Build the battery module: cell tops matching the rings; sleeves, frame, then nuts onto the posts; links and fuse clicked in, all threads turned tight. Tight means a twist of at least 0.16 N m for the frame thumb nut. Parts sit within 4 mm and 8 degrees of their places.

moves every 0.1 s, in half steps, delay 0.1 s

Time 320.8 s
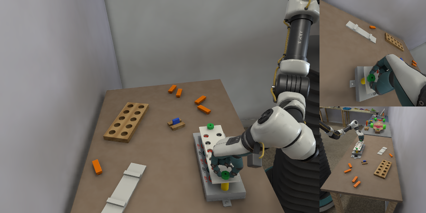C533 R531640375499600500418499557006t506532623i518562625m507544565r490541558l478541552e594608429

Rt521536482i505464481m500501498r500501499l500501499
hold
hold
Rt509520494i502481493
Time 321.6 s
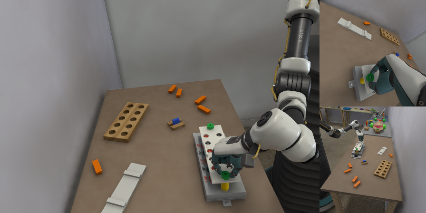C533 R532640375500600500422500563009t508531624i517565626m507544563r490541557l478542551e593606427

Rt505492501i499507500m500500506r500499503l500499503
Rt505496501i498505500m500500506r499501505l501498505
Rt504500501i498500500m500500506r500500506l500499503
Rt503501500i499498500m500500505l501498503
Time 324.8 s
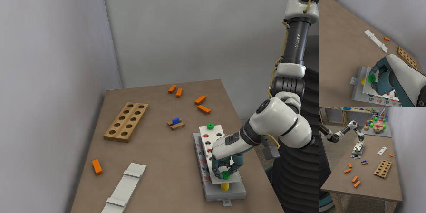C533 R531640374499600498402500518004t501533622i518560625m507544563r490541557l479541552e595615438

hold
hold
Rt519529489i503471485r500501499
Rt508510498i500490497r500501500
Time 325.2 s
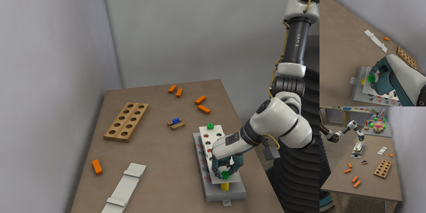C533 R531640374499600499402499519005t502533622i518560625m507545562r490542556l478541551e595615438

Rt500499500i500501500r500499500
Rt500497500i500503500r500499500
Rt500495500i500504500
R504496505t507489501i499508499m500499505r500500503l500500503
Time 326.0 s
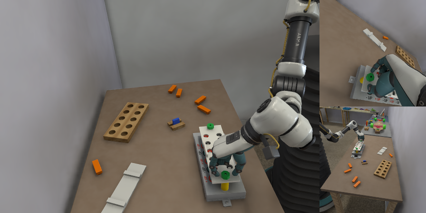C533 R532640375500600500402500520021t510523624i517572625m507544568r490540561l478540554e595615437

R503492501m500500502r500500502l500500502
R503482501t502501500i500498500m500500502r500500502l500500502
R499472503t501500500i500499500r500500502l501499502
R485466511500494500500
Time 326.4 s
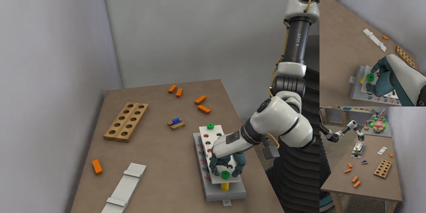C533 R532639375500600500402500520019t514524624i515571625m506544572r490540565l478540558e595615437

R467468521500488500500m500500501
R440476536500480500500
R420482545500474500500
R410488552500470500500
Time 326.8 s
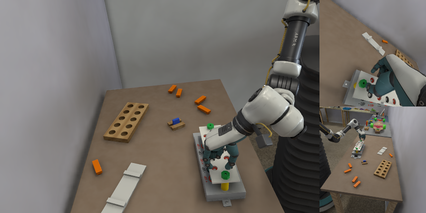C533 R526634379500600500401500513019t515524624i515570625m506544574r490540566l479539559e589614440

R407490551498468501500
R411492549498468501500
R420492545498472501500
R440492536501480502500
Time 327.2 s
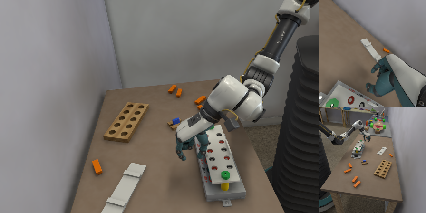C533 R507633388500600500400500492019t515524624i515570625m506544574r490540566l479539559e572612455

R463494522501488502500
R485496511500494500500
hold
hold
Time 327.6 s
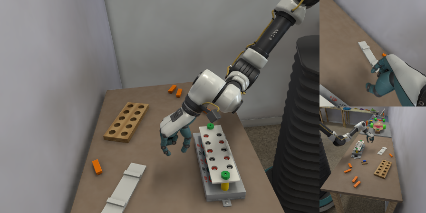C533 R498632394500600500402500482019t515524624i515570625m506544574r490540566l479539559e564609463

hold
B502499499
B508498495
B518495490
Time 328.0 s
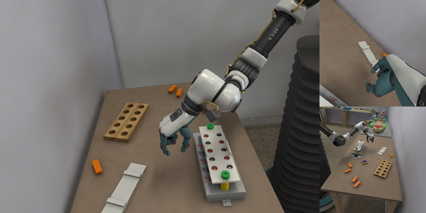C533 R498632394500600500402500482019t515524624i515570625m506544574r490540566l479539559e564609463

B527493486
B535490482
B541488478
B545487475
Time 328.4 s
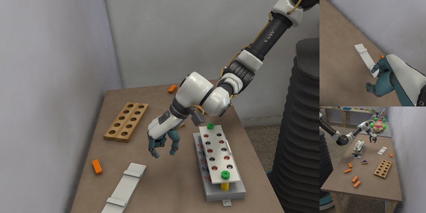C533 R487632391500600500401500486019t515524624i515570625m506544574r490540566l479539559e558609458

B547487474
B546487475
B544487476
B540488478
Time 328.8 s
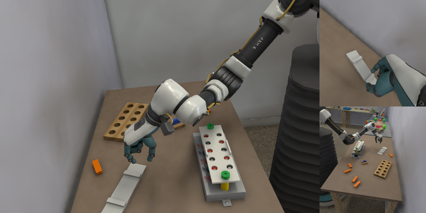C533 R470633387500600500400500494019t515524624i515570625m506544574r490540566l479539559e546609449

B534490482
B526493486
B517495490
B507498496
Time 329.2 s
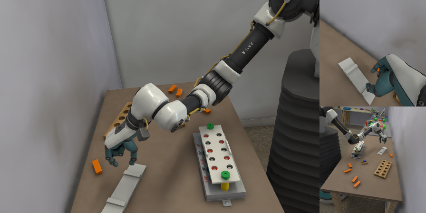C533 R458633385501600500400501499019t515524624i515570625m506544574r490540566l479539559e536609444

hold
hold
R502496499
hold
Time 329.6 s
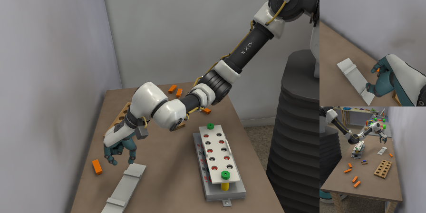C533 R458632386500600500400500499019t515524624i515570625m506544574r490540566l479539559e535609443

hold
hold
hold
hold
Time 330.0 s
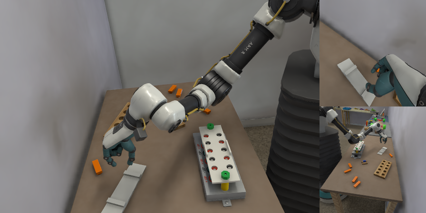C533 R457632385500600500400500499019t515524624i515570625m506544574r490540566l479539559e535609442

R494500508500496500500
R482506516500492500500
R464518532500486500500
R449528544500482500500
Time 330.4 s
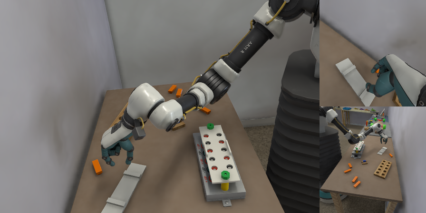C533 R455633387500600500400500495019t515524624i515570625m506544574r490540566l479539559e534608444

R435534554500476500500
R430536558498474501500
R427538561499472503500
R427540561499472503500
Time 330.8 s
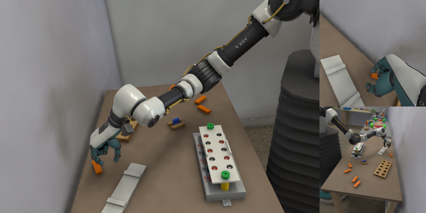C533 R442641398501600500402501479019t515524624i515570625m506544574r490540566l479539559e529603454

R434540555499474503500
R442540548499478503500
R460532534501484502500
R479524519500490500500
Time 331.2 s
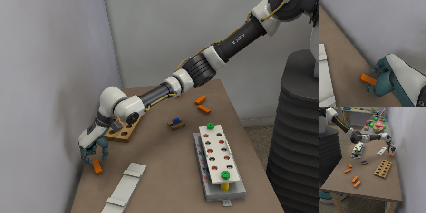C533 R429650408500600500407500463019t515524624i515570625m506544574r490540566l479539559e524598455

R494510506
R501502502
R504496501501500502500
hold
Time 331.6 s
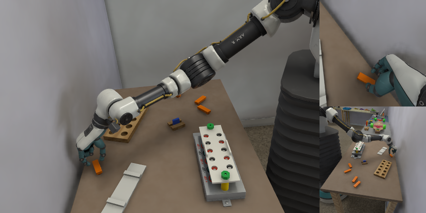C533 R427653410500600500408500460019t515524624i515570625m506544574r490540566l479539559e523596452

hold
hold
R504496499500498500500
R504500501500494500500
R504508501500492500500
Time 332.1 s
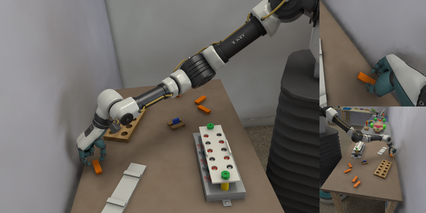C533 R427653410500600500409500460019t515524624i515570625m506544574r490540566l479539559e523596452

R505516503501492502500
R504520501
R504516501500498500500
R504506501
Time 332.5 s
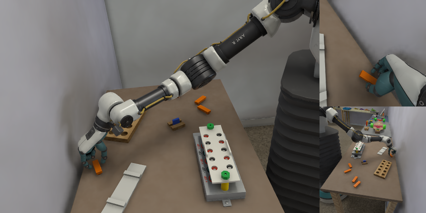C533 R427657410500600500410500456019t515524624i515570625m506544574r490540566l479539559e523597451

R504500501
hold
Rt501503500i500495500
hold
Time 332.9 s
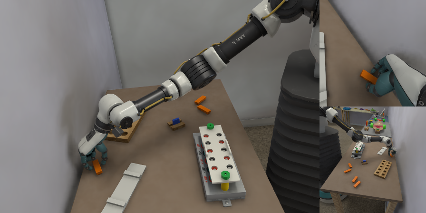C533 R427658410500600500410500456018t515524624i515570625m506544574r490540566l479539559e523597450

Rt500503501i500495500
Rt500503501i500495500
R504496501t500503500i500495500
Rt500505500i500495500
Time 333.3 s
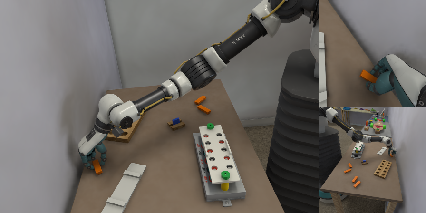C533 R427658410500600500410500456012t515527625i515564626m506544574r490540566l479539559e523597450

Rt500506500i501494500
Rt500505499i500495499
Rt501511497i502489496m500500498r500500498l500500498
Rt502517494i503484493m500500497r500500497
Ri503484493l501500497
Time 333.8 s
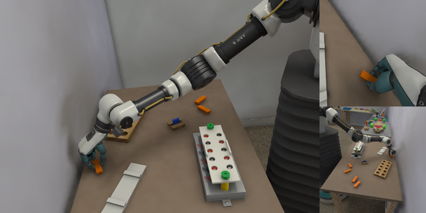C533 R427658410500600500410500456009t515529625i515561626m506544574r490540566l479539559e523597450

Rt502519494i503483494m500500497r500500497
Rm500500497r500500497l501501497
Rm500500497
Rm500500497r500500497l500500498
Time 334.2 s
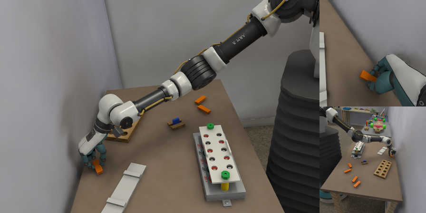C533 R427658410500600500410500456007t515530624i517561625m506544570r490540562l479539556e523597450

Rm500500497r500500497l500500498
hold
Ri501482494m500500497r500501498l500501498
R504494501
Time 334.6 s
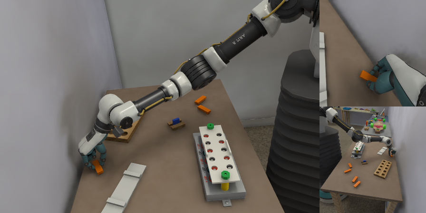C533 R427658410500600500410500456007t515530624i517561625m506544566r490540559l479540553e523597450

hold
Rm500501498r500501499l500501499
hold
hold
R510482499500496500500r499501499
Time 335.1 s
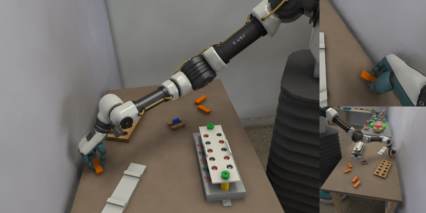C533 R427658410500600500410500456008t515530624i515561626m506545563r490541557l478541551e523597450

R521470493500492500500
R546458481501484502500
R574454468500474500500
R596456459500466500500
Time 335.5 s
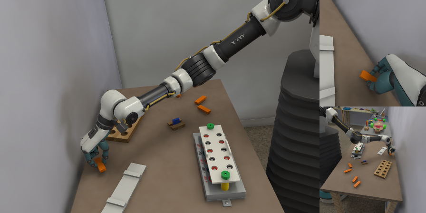C533 R433653407499600500414500449008t515530624i515561626m506545563r490542556l478541551e524597456

R607456455499462498500
R611460452499460498500
R608460451499460498500
R608462451499460498500
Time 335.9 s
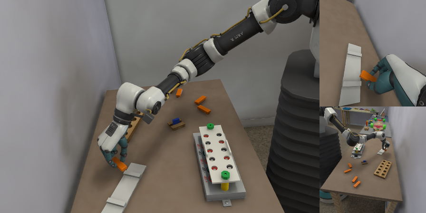C533 R453645398499600500429500429008t515530624i515561626m506545563r490542556l478541551e526596472

R608462451499460498500
R608462451499460498500
R606462451499460498500
R604462452499460498500
